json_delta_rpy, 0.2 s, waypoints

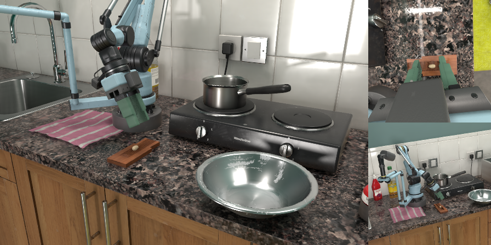R 218 -48 96, 37 27 -89, 70 -71 7, 38. Camera 1002 -226 393, -87 34 -36, 36 93 0

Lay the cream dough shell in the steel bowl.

{"arm": {"position": {"x": -1.0, "y": -5.2, "z": -22.1}, "rotation": {"roll": 3.0, "pitch": 1.1, "yaw": -5.5}}}
